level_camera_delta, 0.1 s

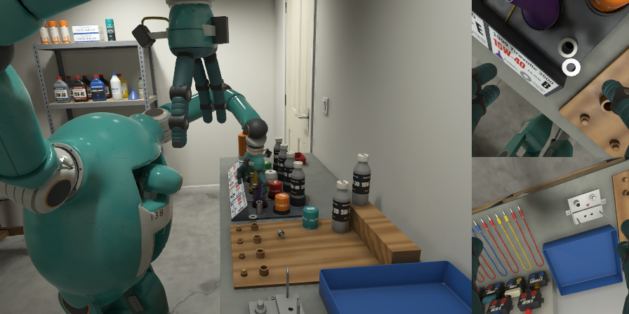R -54 79 431, 0 100 0, 22 0 98, 126, tips 0 -75 146, 12 74 147, -12 74 147. L 41 446 1080, -8 97 22, 61 22 -76, 100, tips 0 59 145, 12 -58 147, -12 -58 147. Base. Camera 572, -1 29 96, 100 4 0

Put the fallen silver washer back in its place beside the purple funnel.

R500500500 L500503492491488495501t500500501i500500500m500500500 B500500500
